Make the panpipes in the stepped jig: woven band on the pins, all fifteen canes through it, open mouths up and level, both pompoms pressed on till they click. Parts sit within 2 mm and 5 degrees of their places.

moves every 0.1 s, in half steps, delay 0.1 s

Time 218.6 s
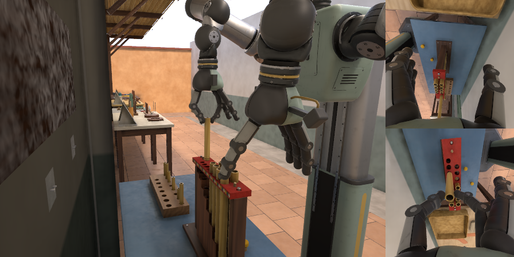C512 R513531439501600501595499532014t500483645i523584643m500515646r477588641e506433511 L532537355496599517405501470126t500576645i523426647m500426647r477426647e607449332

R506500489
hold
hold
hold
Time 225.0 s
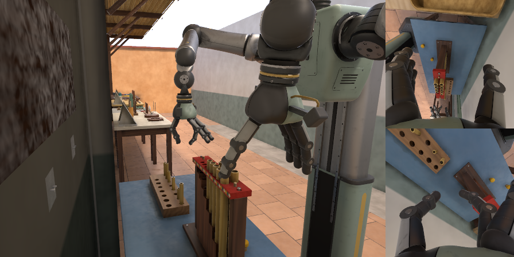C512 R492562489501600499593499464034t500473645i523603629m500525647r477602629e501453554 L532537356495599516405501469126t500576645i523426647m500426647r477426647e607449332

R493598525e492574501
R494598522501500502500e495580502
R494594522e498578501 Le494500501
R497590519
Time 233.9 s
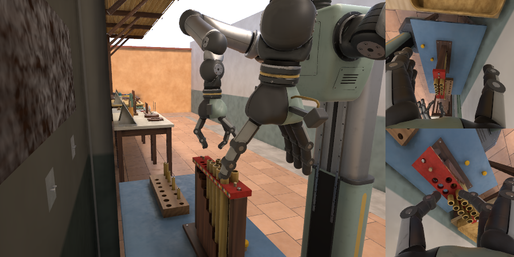C512 R516553449503600497598496478033t500474645i523597634m500524646r477595634e500446514 L532537355495599517405501470126t500576645i523426647m500426647r477426647e607449332

R463500595501464502500i500506495m500501501r500504498
R464500597501464502500i500507494r500504497
R464500597502464504500i500504496e511488580
R462502598503464503500i500502498r500502498e515488579
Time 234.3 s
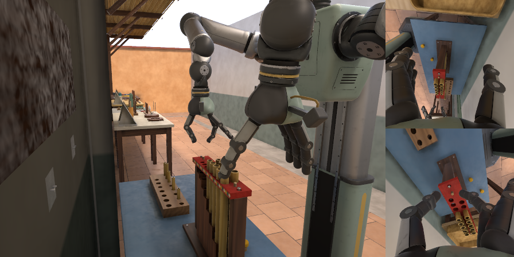C512 R508553470503600498600498505035t500473645i523602630m500526647r477601631e500444533 L532537356496599517405501470126t500576645i523426647m500426647r477426647e607449332

R461502596503468501500e518496580
R462512598501474502500e518518586
R461524596501480502500e516542591
R463534595501486502500e518560584
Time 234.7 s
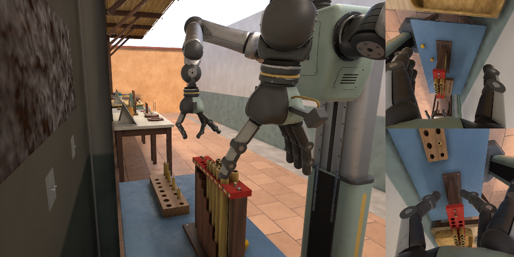C512 R499555490502600499596499527035t500473645i523602629m500526647r477602629e503444553 L532537355495599517405501469126t500576645i523426647m500426647r477426647e607449332

R464540592501492502500e522554574
R467546589e524552564
R467548584e525552557
R466550587e528554553
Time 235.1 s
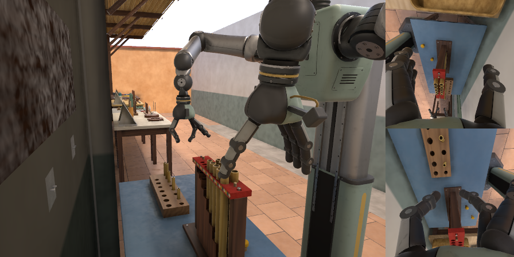C512 R490564509502600499595499532035t500473645i523602629m500526647r477602629e508456571 L532537356496599516405501470126t500576645i523426647m500426647r477426647e607449332

R466550587e529548551
R466550587e527538541
R468550586e527536536
R468550586e525536526
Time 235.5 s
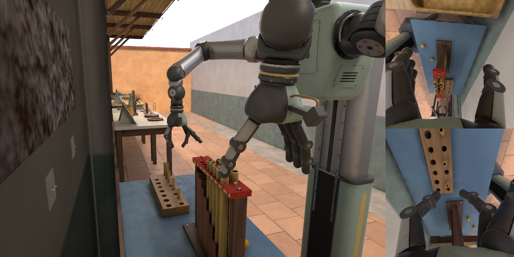C512 R482576528502600499595499532035t500473645i523602629m500526647r477602629e515466582 L532537356496599516405501469126t500576645i523426647m500426647r477426647e607448332

R467546584
R467546584
R466548585e509530509
R467550584
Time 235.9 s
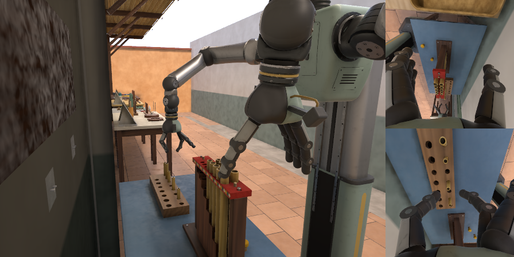C512 R474586546502600499595499532035t500473645i523602629m500526647r477602629e520472588 L532537356495599516405501470126t500576645i523426647m500426647r477426647e607449332

R469550584
R474550570
R481554552
R491544528
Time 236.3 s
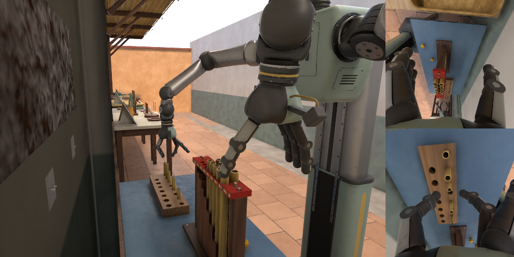C512 R468598563502600499595499532035t500473645i523602629m500526647r477602629e520478588 L532537356495599516405501470126t500576645i523426647m500426647r477426647e607449332

R498530510
R501514502
R502502499
hold
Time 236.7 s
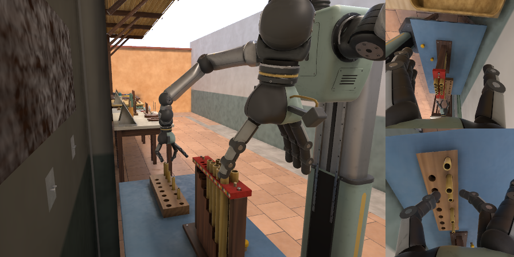C512 R466604565501600499595499532035t500473645i523602629m500526647r477602629e518481586 L532537356496599516405501470126t500576645i523426647m500426647r477426647e607449332

hold
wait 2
R501498497
hold
hold
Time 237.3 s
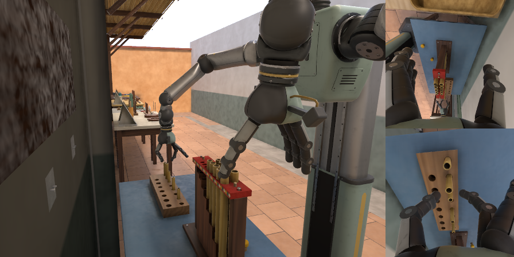C512 R466604565501600499595499532035t500473645i523602629m500526647r477602629e518481586 L532537356496599516405501470126t500576645i523426647m500426647r477426647e607449332

hold
R502510499502500499500t500504500m500496500
R503524501t500507500m500492500
R503530501t500510500m500489500
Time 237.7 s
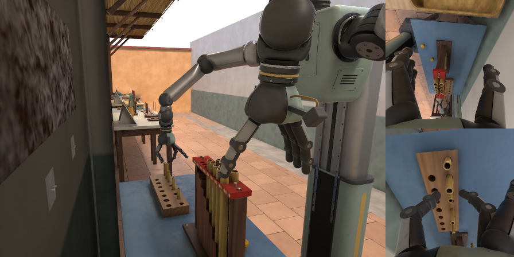C512 R466606565501600500595499532031t500475645i523602629m500524647r477602629e518482585 L532537356496599516405501470126t500576645i523426647m500426647r477426647e607449332

R502526499t500502499m500497499
R502514499t500506498i500497503m500492497r500497503
R503504501t500502500i500501500m500497500r500501500
Rt500504501m500496501
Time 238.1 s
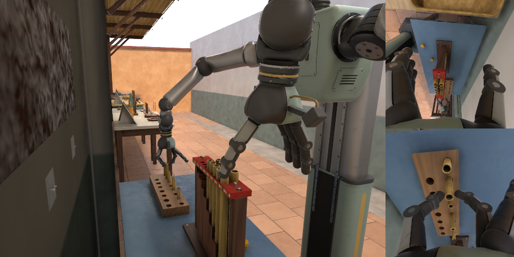C512 R466611565502600500595499532016t500481644i523602630m500515645r477602630e516485583 L532537356496599516405501470126t500576645i523426647m500426647r477426647e607449332

Rt500499500i500501499m500501500
Rt500502499i500499501m500495498r500499501
R500496500i500496504m500495497r500496504
R500484500t500503499i500495504m500496498r500495504
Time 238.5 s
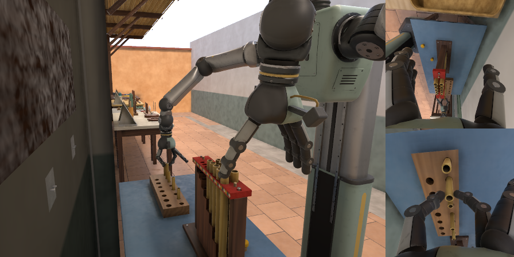C512 R466611565501600500595499532014t500482644i523601631m500514646r477601630e516485583 L532537356496599516405501469126t500576645i523426647m500426647r477426647e607449332

R503468501m500497499
R503444501i500497502r500497503
R503420497i500496503r500496503
R508404488i500496503r500497502
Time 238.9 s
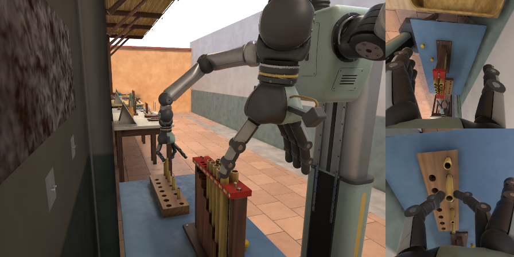C512 R466602565501600500595499532014t500482644i523596635m500514646r477597634e518482586 L532537356496599516405501470126t500576645i523426647m500426647r477426647e607449332

R512402477i500496503m500496499r500499500e520458522
R518412453t500503499m500495498e507464510
R527428431t500504499i500497502m500494498r500504497
R532440418i500497502r500503498
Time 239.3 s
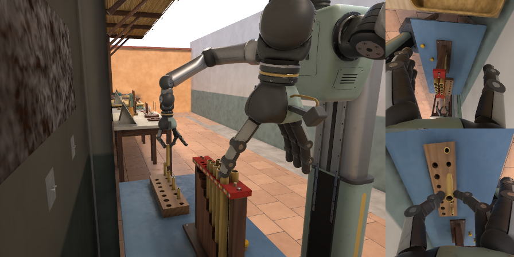C512 R470581555501600500595499532013t500483644i523591638m500514646r477590639e523472591 L532537356496599516405501469126t500576645i523426647m500426647r477426647e607449332

R532448414i500496502m500494498r500502498
R535450410t500504499i500496502r500501499
R535450410i500496502m500493498
R535450410i500495503r500496503e469478470
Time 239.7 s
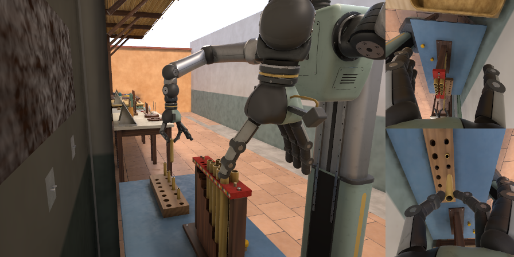C512 R476571539501600500595499532013t500483644i523587640m500514646r477592638e521470590 L532537356496599516405501470126t500576645i523426647m500426647r477426647e607449332

R535452410e465478461
R536450408e463468455
R535452410t500505499r500501499e461458447
R534448408e461452441
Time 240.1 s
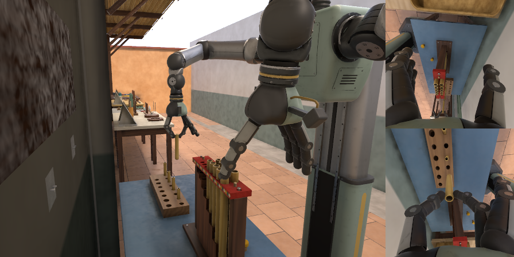C512 R484560519501600500595499532013t500483645i523583643m500513646r477588641e515465582 L532537356496599516405501470126t500576645i523426647m500426647r477426647e607450332

R536452412e464452439
R536452412t500505498r500499501e467450431
R535450410e471444425
R536452412497500499500e478450425
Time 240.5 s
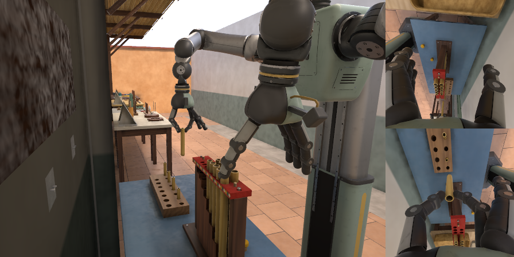C512 R491550499501600501595499532013t500483645i523583643m500514646r477590639e507454568 L532537356496599516405501470126t500576645i523426647m500426647r477426647e607449332

R536450412r500502499
R535450410e485454417
R535452410e492446412
R534460408e493458411
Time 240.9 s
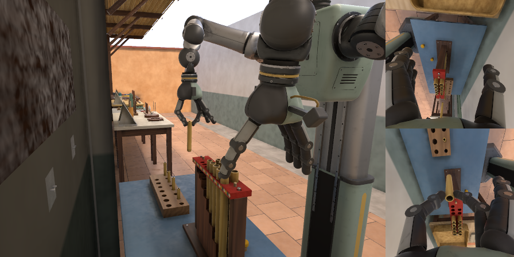C512 R499539480501600500595499532012t500484644i523583643m500514646r477589640e503443552 L532537356496599516405501470126t500576645i523426647m500426647r477426647e607449332

R535472406e493478409
R536488403e492494403
R533500402e494502398
R532504409
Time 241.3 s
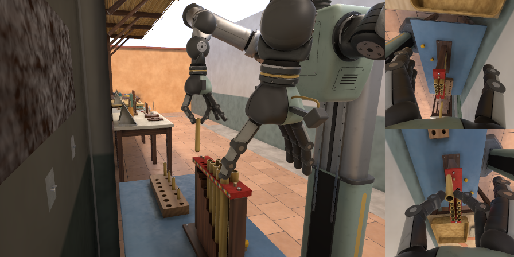C512 R506535458501600500595499532012t500484644i523583643m500514646r477589640e502436531 L532537355496599516405501469126t500576645i523426647m500426647r477426647e607449332

R528504420
R521504445
R514500468
R506498489
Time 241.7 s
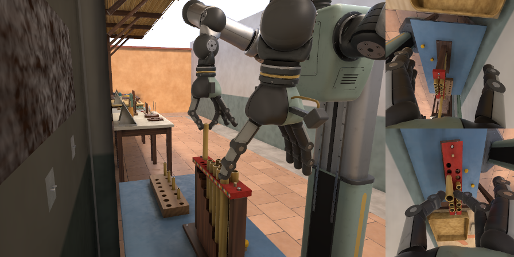C512 R512536443501600500595499532012t500484644i523583643m500514646r477589640e503438513 L532537355496599517405501469126t500576645i523426647m500426647r477426647e607449332

hold
hold
hold
hold
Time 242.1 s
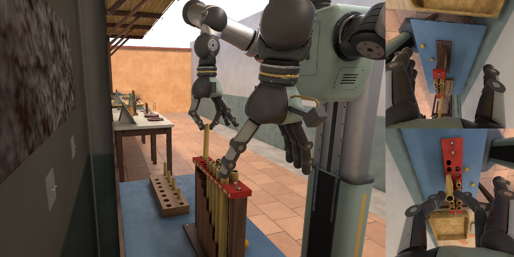C512 R512536442501600500595499532012t500484644i523583643m500514646r477589640e503438512 L532537356495599516405501470126t500576645i523426647m500426647r477426647e607449332

hold
hold
R502500505
hold
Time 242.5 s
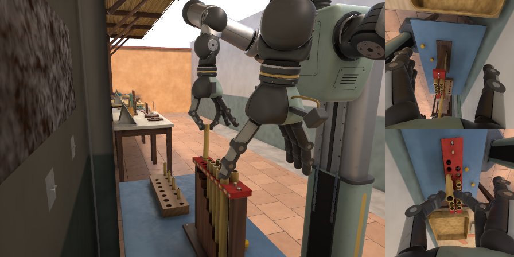C512 R512536442501600500595499532012t500484644i523583643m500514646r477589640e503438512 L532537355496599517405501469126t500576645i523426647m500426647r477426647e607449332

hold
R502498504
hold
R503502501
R503508497501500497500
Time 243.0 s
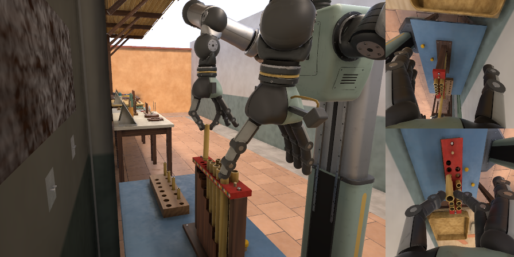C512 R512536442501600500595499532012t500484644i523583643m500514646r477589640e503438512 L532537355496599517405501470126t500576645i523426647m500426647r477426647e607449332

R503512497503500497500t500504499m500492497
R503514497503500497500
R504512498
hold
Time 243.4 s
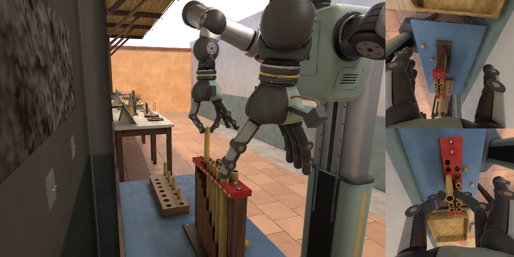C512 R512539440504600502595496532012t500483645i523583643m500513646r477589640e503440509 L532537355496599517405501469126t500576645i523426647m500426647r477426647e607449332

hold
hold
hold
R503502501498500501500
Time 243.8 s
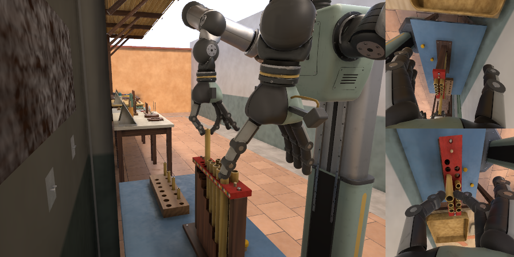C512 R512540441504600502595496532012t500483645i523583643m500513646r477589640e503440509 L532537355496599516405501470126t500576645i523426647m500426647r477426647e607449332

R503506501497500503500
R503510501
R503512503
R502514504
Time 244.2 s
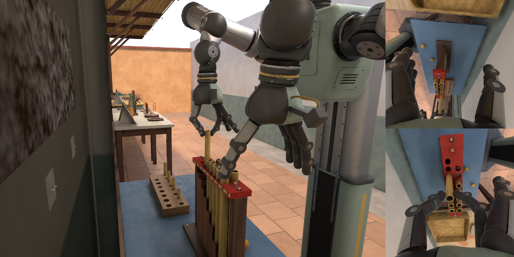C512 R513541440502600500595498532012t500483645i523583643m500513646r477589640e502441509 L532537355495599517405501470126t500576645i523426647m500426647r477426647e607449332

R502518504
R501528502
R501538502
R502544504e496524486
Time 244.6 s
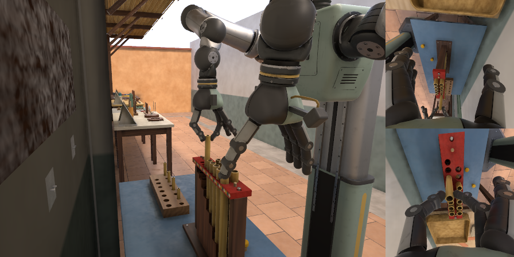C512 R513546440502600500595498532012t500483645i523583643m500513646r477589640e502444508 L532537355495599516405501470126t500576645i523426647m500426647r477426647e607449332

R502544504
R502546504
R503544503
R502532504
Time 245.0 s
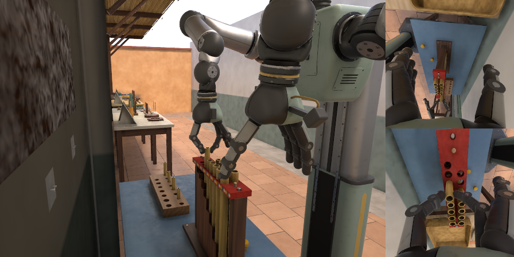C512 R513556440502600500595498532012t500483645i523583643m500513646r477589640e500450506 L532537355496599516405501470126t500576645i523426647m500426647r477426647e607449332

R502520504
R502516504
R503518503
R503512501
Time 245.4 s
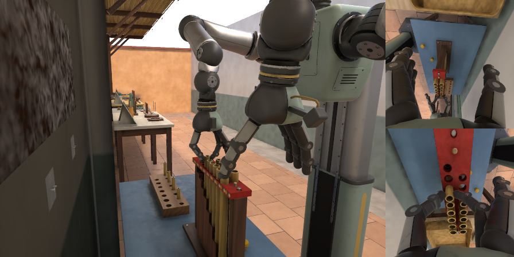C512 R513562440502600500595498532012t500483645i523583643m500513646r477589640e500454505 L532537355495599516405501470126t500576645i523426647m500426647r477426647e607449332

hold
hold
Rt500504499m500495498r500501499
R501498502t500501500m500498500
R501496502t500499500m500501500r500501500
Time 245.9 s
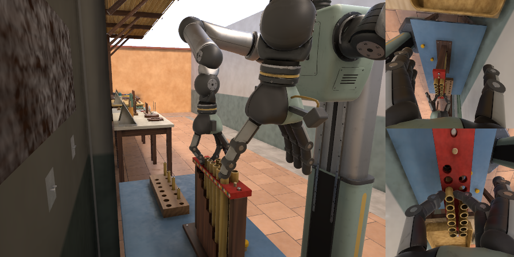C512 R513563440502600500595498532012t500483645i523583643m500513646r477589640e500455504 L532537355495599516405501470126t500576645i523426647m500426647r477426647e607449332

R501494502r500502499
R501482502t500499500m500501500
R502470504t500499500
R500456509500502500500t500497500m500503500
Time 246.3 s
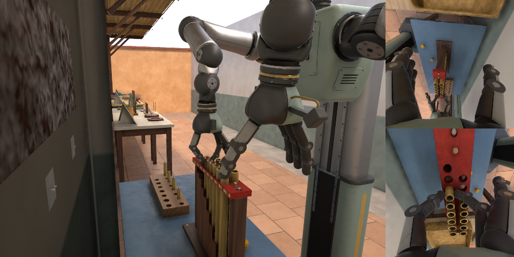C512 R513562440502600500595498532015t500482645i523583643m500515646r477589640e500454505 L532537355496599517405501469126t500576645i523426647m500426647r477426647e607449332

R499450518500506500500t500493500i500507496m500507500r500504497
R491464535500512500500t500492500i500513492m500509500r500508494
R484484553500520500500i500513491r500510492e495486548
R476496574500528500500i500512492
